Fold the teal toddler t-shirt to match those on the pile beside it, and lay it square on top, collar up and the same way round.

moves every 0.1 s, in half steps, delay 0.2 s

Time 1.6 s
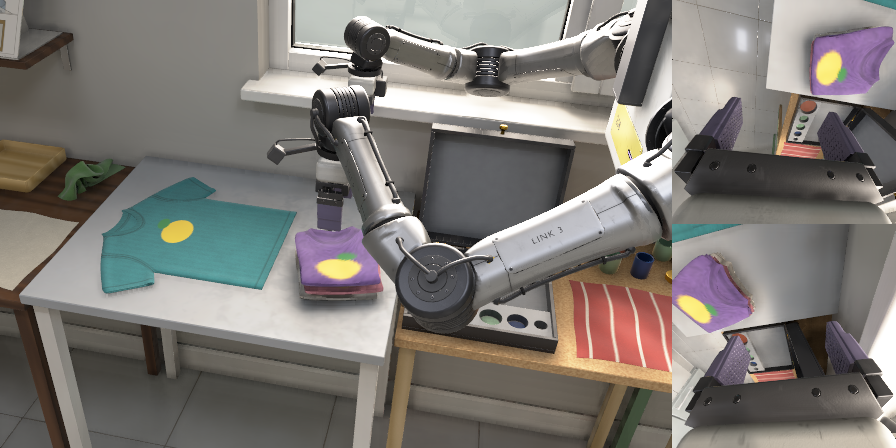C535 R521663584500600500519500598094e593643614 L507660489500600500519500598094e540645421

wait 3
Re503496499 Le503496499
R500502500 L500502500
Re504490500 Le505490498
Re504488500 Le506488496
Re507482499 Le506484496
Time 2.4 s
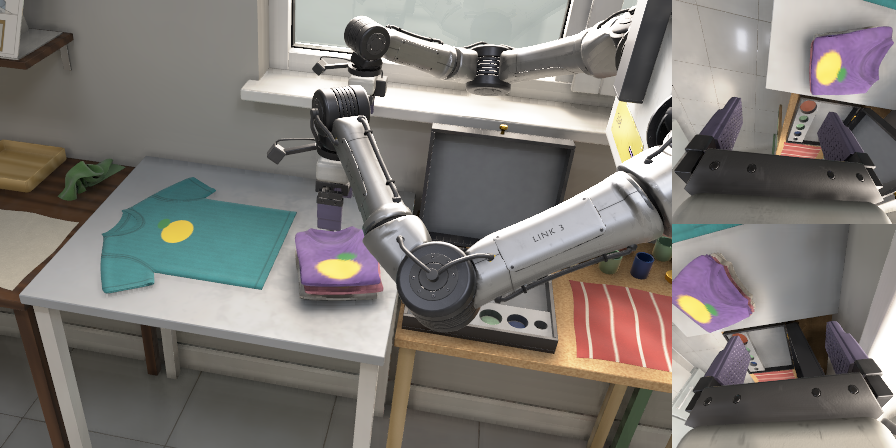C535 R521664584500600500519500598094e593643614 L507660489500600500519500598094e541644421

Re507484499 Le508486497
Re507482499 Le508484497
Re508480497 Le508482497
Re508478497 Le509478495
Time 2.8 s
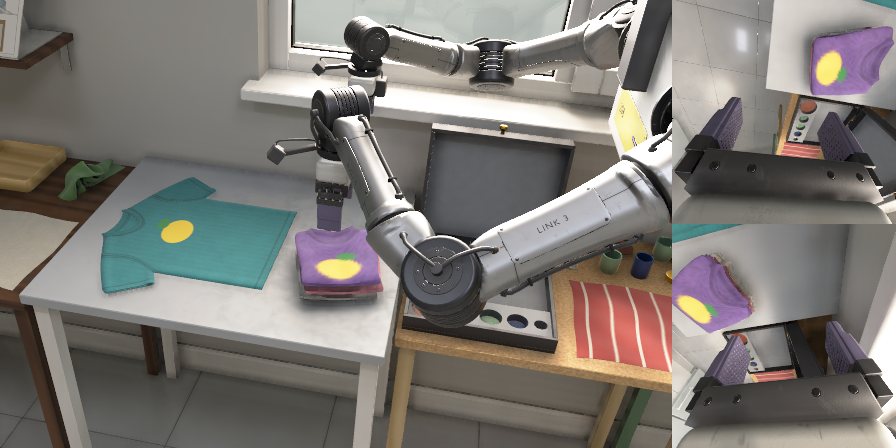C535 R521664584500600500519500598094e594640614 L507660489500600500519500598094e542642421

Re509476495 Le511476496
Re509476495 Le511476496
Re509474495 Le510474498
Re509472495 Le510474498
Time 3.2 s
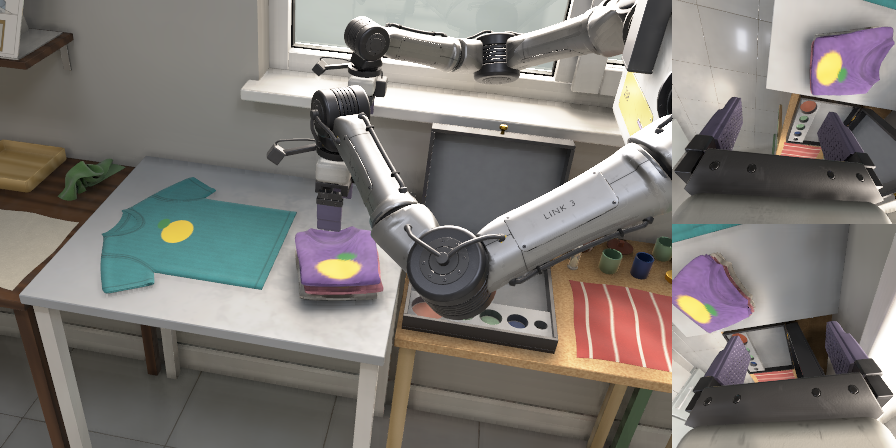C535 R521664584500600500519500598094e595635613 L507660489500600500519500598094e544637420

Re507470494 Le512474499
Re507470494 Le512472499
Re508472493 Le512472499
Re506472492 Le512472499
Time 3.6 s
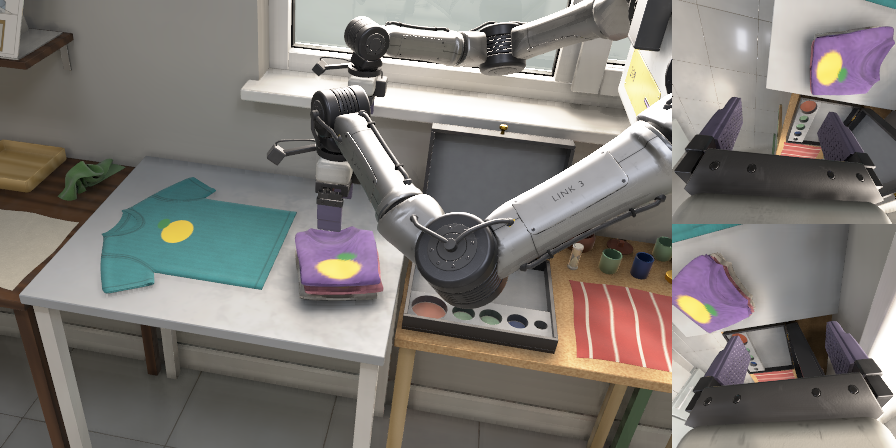C535 R521664585500600500519500598094e597630612 L507660489500600500519500598094e546632420

Re506472492 Le511472500
Re506470492 L500500500e511470500
Re506470492 Le511470500
Re504470491 Le510470502
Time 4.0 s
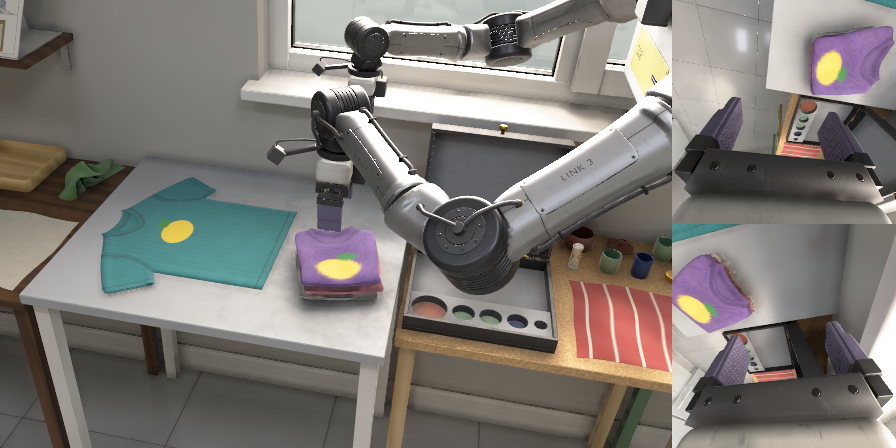C535 R521664584500600500519500598094e598624610 L507660489500600500519500598094e548626420

Re504470491 Le510470502
Re504470491 Le510470502
Re502470490 Le509470504
Re502470490 Le509470504
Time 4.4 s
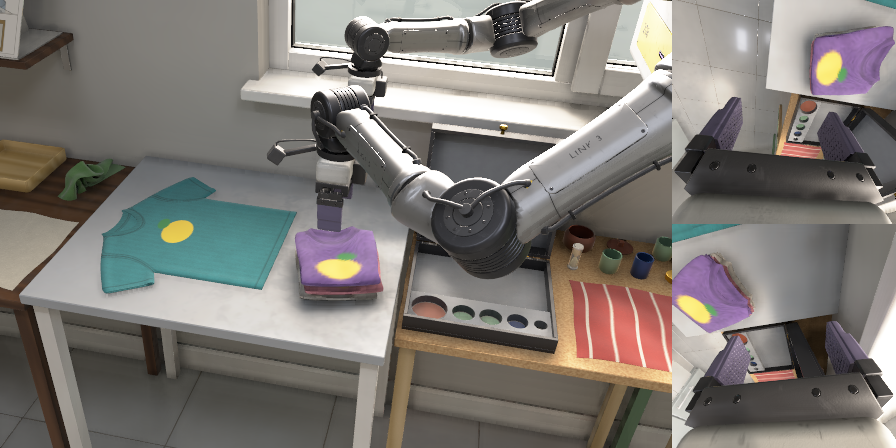C535 R521664584500600500519500598094e599618608 L507660489500600500519500598094e550620420

Re502470490 Le511470505
Re501470487 Le510470507
Re501468487 Le510468507
Re499468487 L500498500e509466509
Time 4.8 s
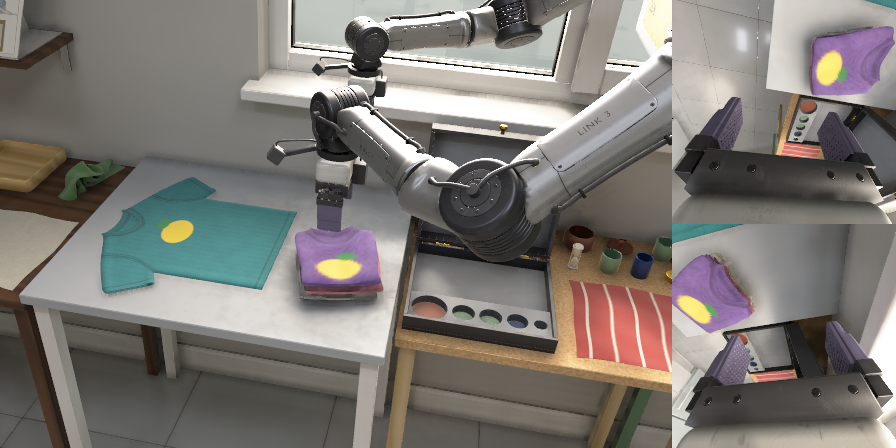C535 R521664585500600500519500598094e599611606 L507660489500600500519500598094e552614421

Re499470488 Le507470508
Re500476489 Le506476505
R500498500e500480491 Le506480505
Re499484493 Le505482504
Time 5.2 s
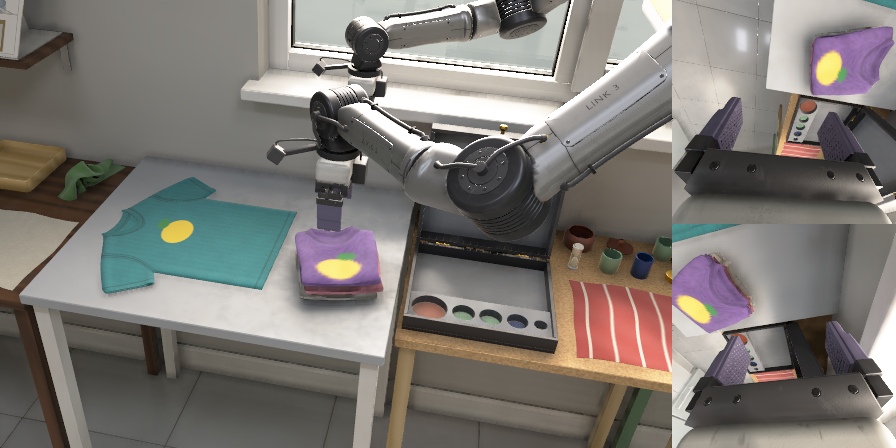C535 R521664585500600500519500598094e599605603 L507660489500600500519500598094e554607423

Re500486496 Le503486503
Re500490496 L500498500e503488503
Le503490503
hold
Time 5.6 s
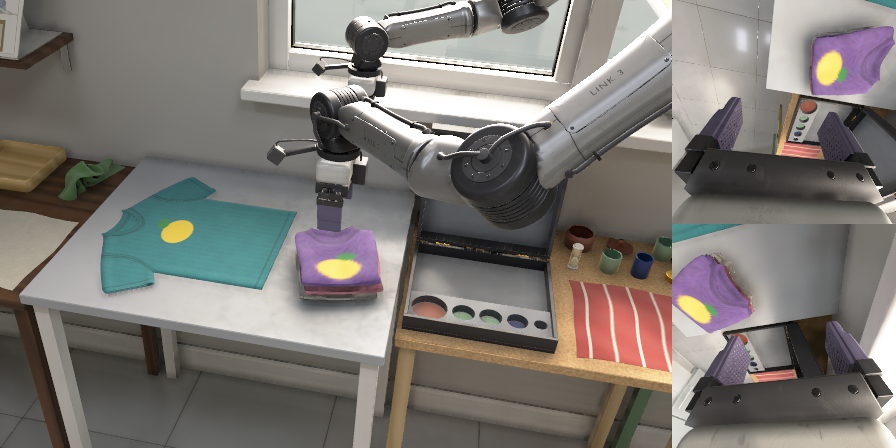C535 R521664584500600500519500598094e599601602 L507660489500600500519500598094e555604424

hold
hold
L500498500
R500498500
hold
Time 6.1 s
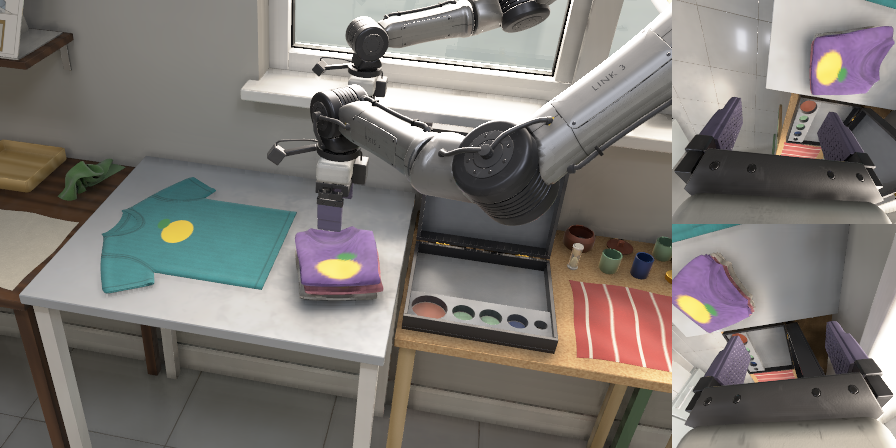C535 R521664584500600500519500598094e599600601 L507660489500600500519500598094e555602424

R500500500500500500460 L500500500500500500460
R501500494500498500460 L501500498500502500460
R502500486500496500460 L502502495500504500460
R503502473500494500500 L505502489500506500500
R504504462500494500460 L507504484500508500460
R505504450500490500464 L510506478500512500464
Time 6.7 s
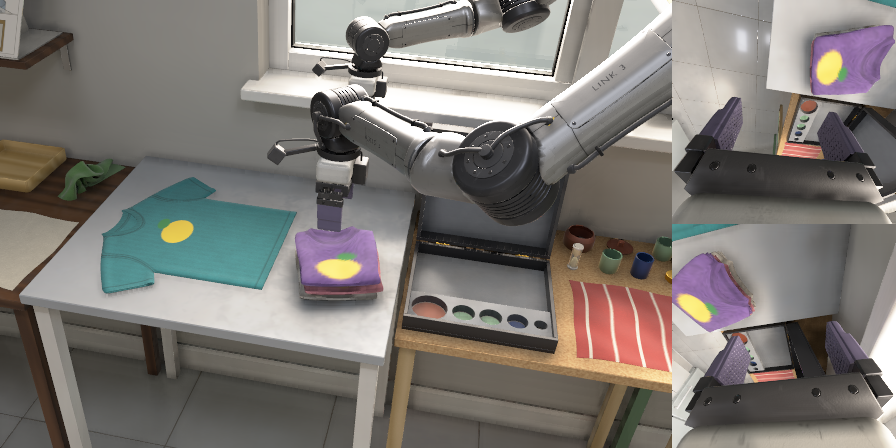C535 R521664584500600500518500598094e599601601 L507660489500600500520500598094e555602424

R509504441500488500500 L514510473500514500500
R514504434500486500500 L519510471500516500500
R517506429500484500500 L522510470500518500500
R521506424498482499500 L524510467500520500500
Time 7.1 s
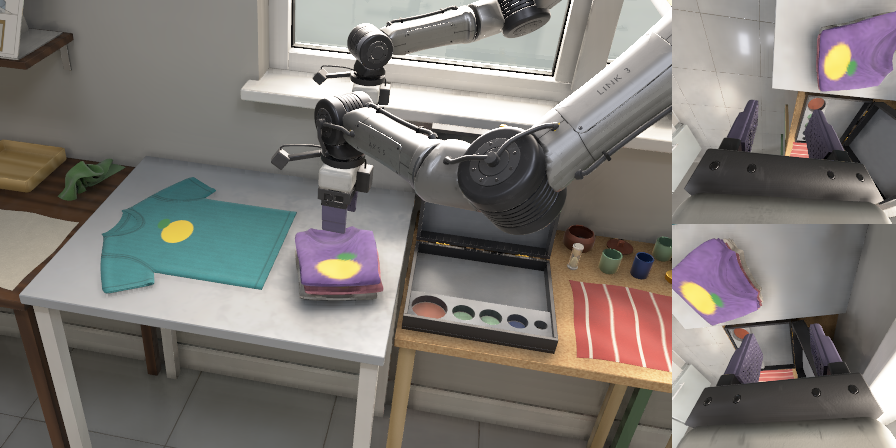C535 R522664574500600500511500599055e599603598 L509661485500600500528500596054e557603419

R525506426500482500500 L528512467500520500500
R527506431500482500500 L532512468500520500500
R529508432500482500500 L534510469500520500500
R531508435500480500500 L535510467500520500500
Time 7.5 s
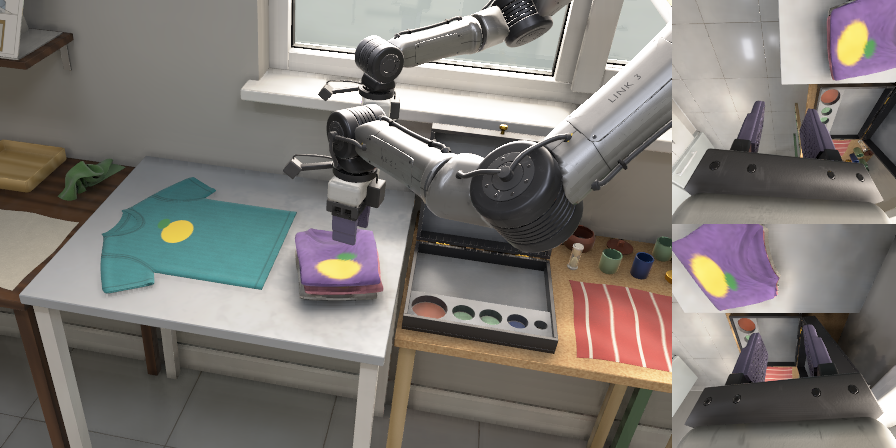C535 R527666559500600500499500600046e599606594 L514664478500600500540500592045e559603411

R536508435498476499500 L538510469501524498500
R537506438498472499500e502506490 L541510468498528499500
R539506438500468500500 L545510468498532499500
R545506439500466500500 L551510466500534500500
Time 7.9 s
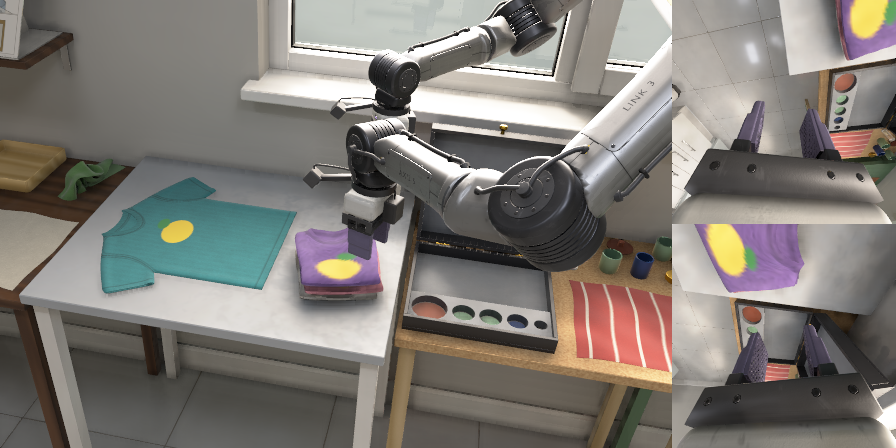C535 R532667547500600500487500599046e601609590 L520666472499600500552500586045e563603403

R550508437500466500500 L555510466501534498500
R554506439500466500500 L559510465500532500500
R555506441500466500500 L563510467500532500500
R559506448501466498500 L563508467500534500500e520484456
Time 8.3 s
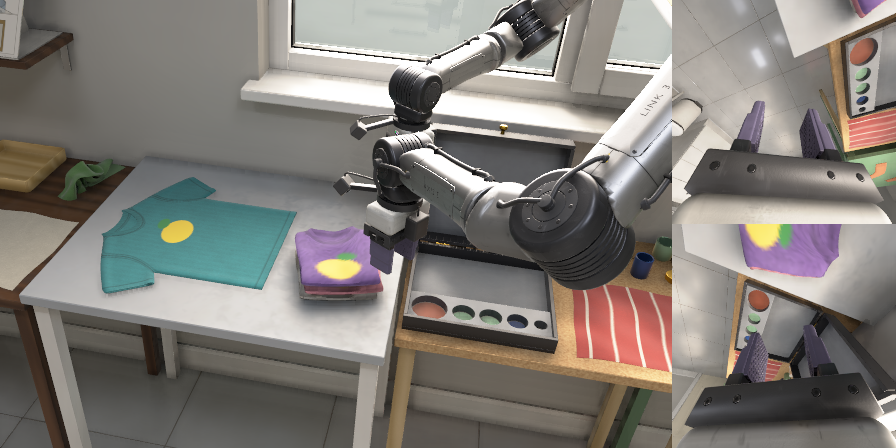C535 R541668534500600500465500594046e602611588 L530667466500600500570500572045e567602394

R559508452501466498500 L563508472501534498500e517484462
R560508459500466500500 L562508475500534500500e517488466
R562510464498464499500 L565510477500534500500
R564510470498464499500 L564510479500534500500
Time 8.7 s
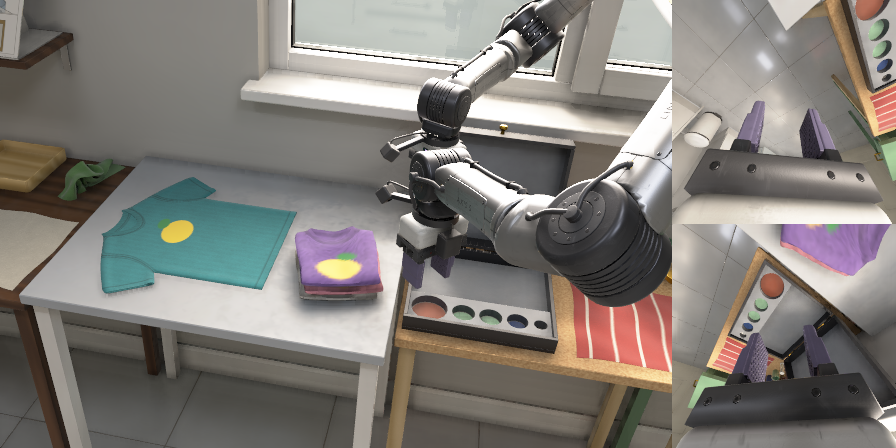C535 R553670523500600500443500582046e604613586 L543669459500600500585500553045e572599385

R563508472500466500500 L562510480500532500500
R566508475500466500500 L562510480500532500500
R566510475500466500500 L564510479499534497500
R568510476500466500500 L563510482501534498500
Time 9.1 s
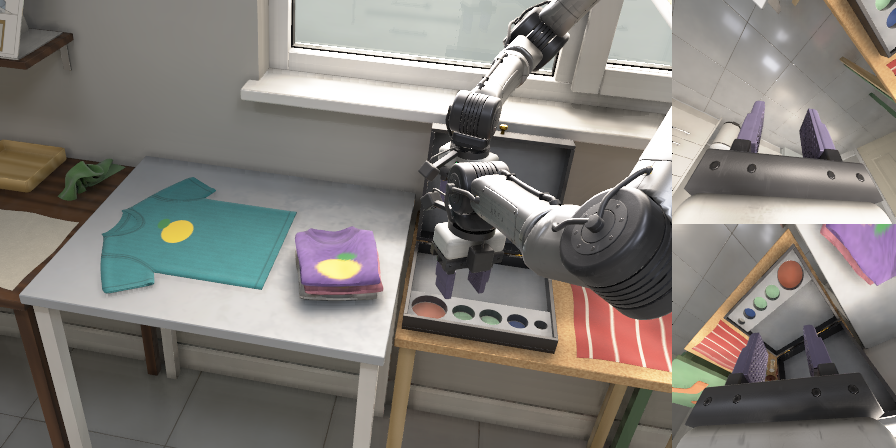C535 R567672515500600500423500563046e607615586 L557672454499600500596501528045e576598379

R569508474500466500500 L565510483500534500500
R567508478501468498500 L565510483500532500500
R561508481501470498500 L557508486500528500500
R552508486500474500500 L549506489500524500500
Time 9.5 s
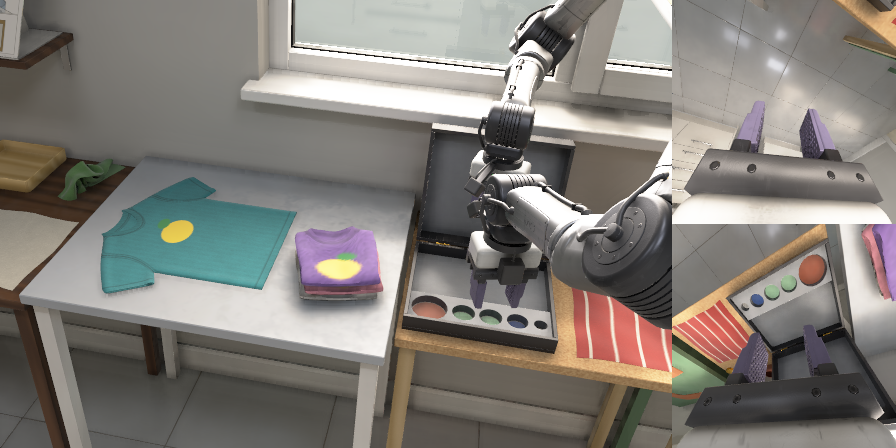C535 R581673510499600500410500543046e610616586 L571674450500600500600500504045e580597375

R545506487500478500500e502502501 L542506490500520500500
R535506491500484500500 L532504492500516500500
R523502493500488500500 L522502495500512500500
R514502498 L514502498
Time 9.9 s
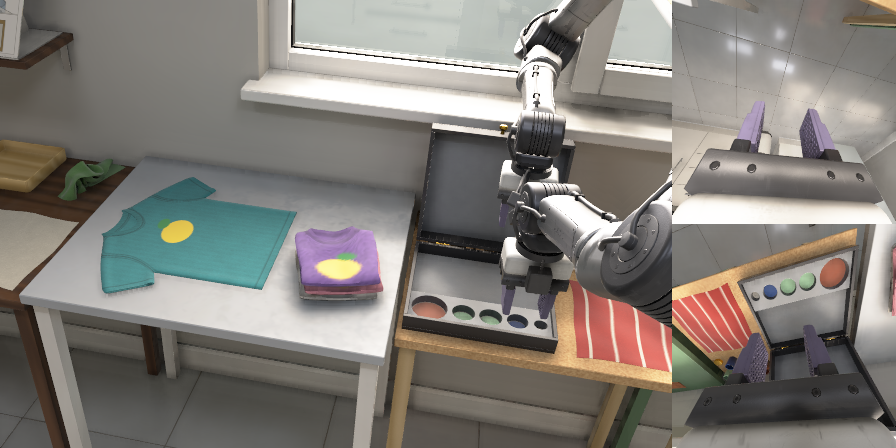C535 R593675507500600500403500525046e612617585 L581675448500600500599500486045e583597372

hold
R500500500
R500500500
hold
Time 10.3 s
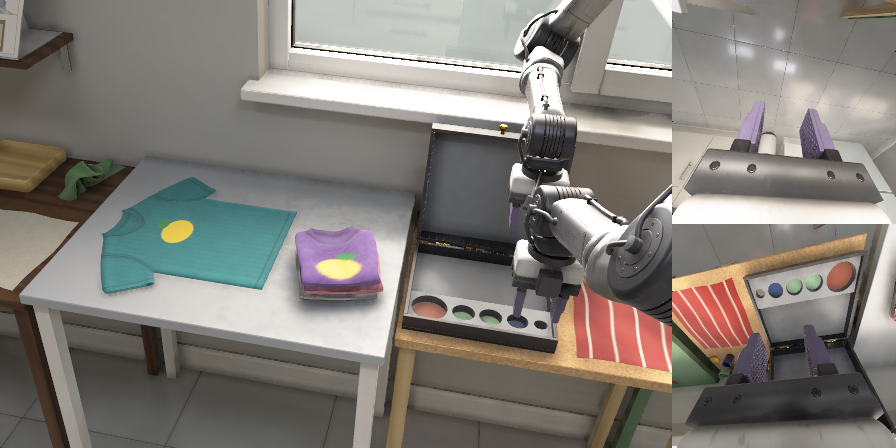C535 R596676506500600500402500519046e612617585 L585676447500600500598500481045e584597372

B503500500
B510500500
B520500500
B530500500
B539500501
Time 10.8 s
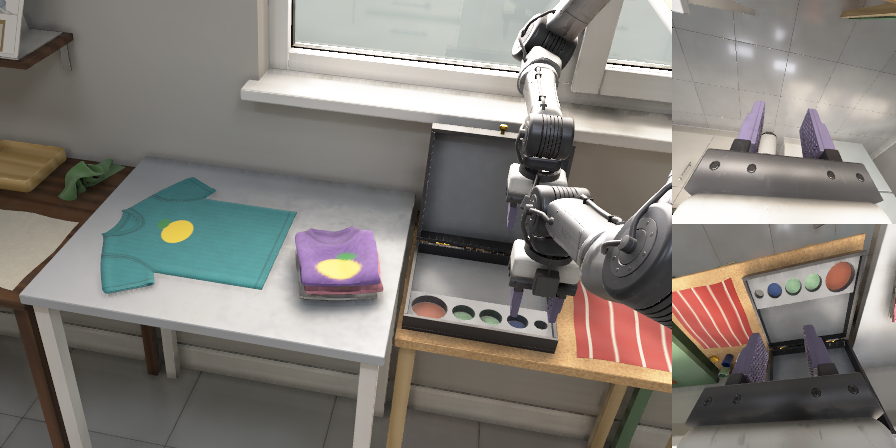C535 R594676506500600500402500520046e611618585 L583676447500600500598500481045e583597372

B547500501
B554500501
B560500500
B565499500
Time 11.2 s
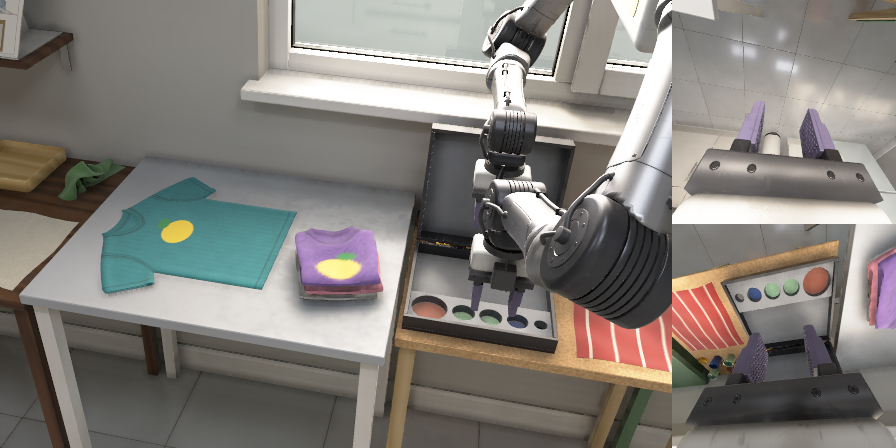C535 R577676509500600500402500519046e596617588 L566676450500600500598500481045e568597375

B569499501
B572500501
B574500501
B574499500
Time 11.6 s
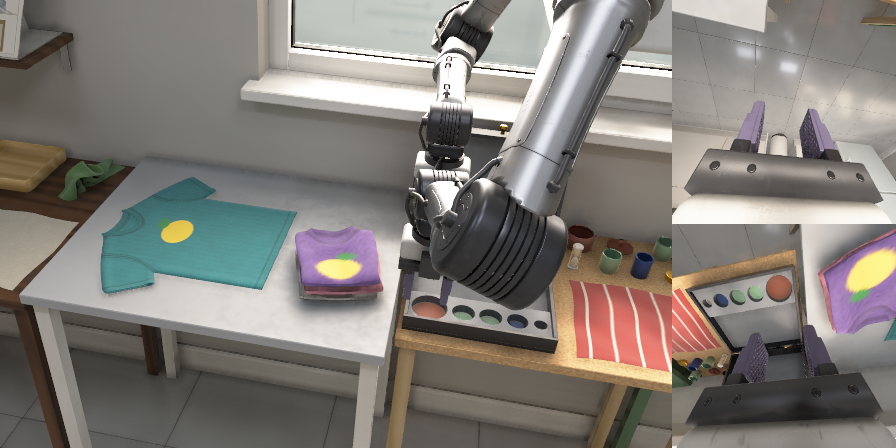C535 R551676515500600500402500519046e570617593 L540676456500600500598500482045e543597380

B573499501
B570500501
B566500501
B561499500
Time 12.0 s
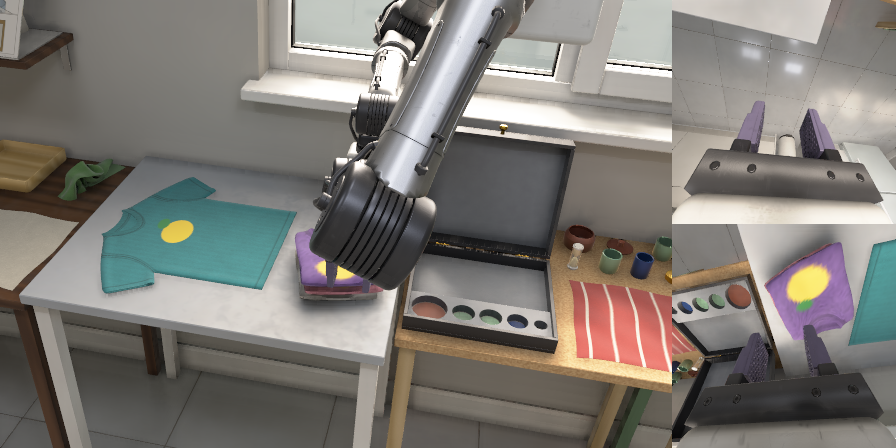C535 R521676521500600500402500519046e540617599 L510676462500600500598500482045e513597386

B555499500
B548500500
B540500501
B531500501
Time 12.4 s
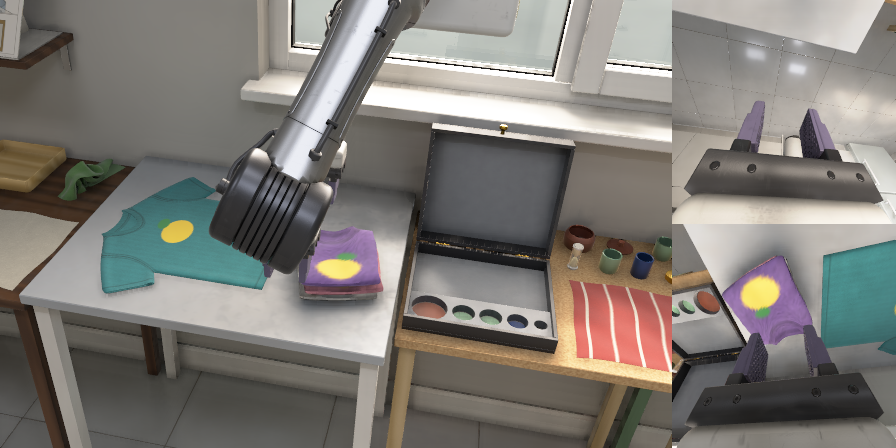C535 R496676525500600500402500519046e515617604 L485676466500600500598500482045e488597391

B522500500
B513500500
B505500499
B500500495
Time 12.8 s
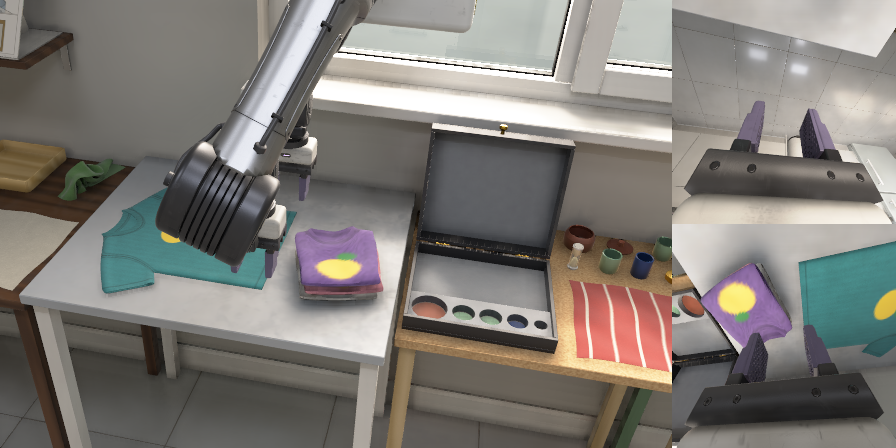C535 R485676527500600500402500519046e501617606 L474676468500600500598500482045e475597393

B499500487
R500500500500498500500 B500500480
B500500472
B500500466
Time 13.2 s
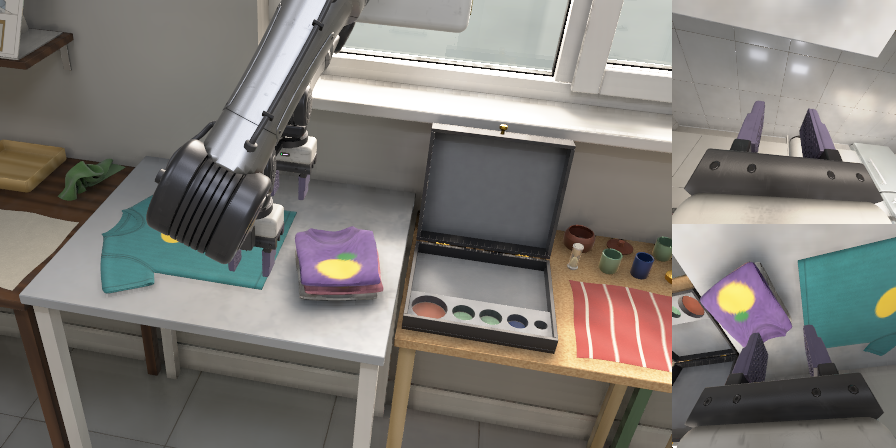C535 R485676528500600500402500521046e502617607 L473676470500600500598500480045e472597394

B500500459
B501500452
B501500446
B500500440
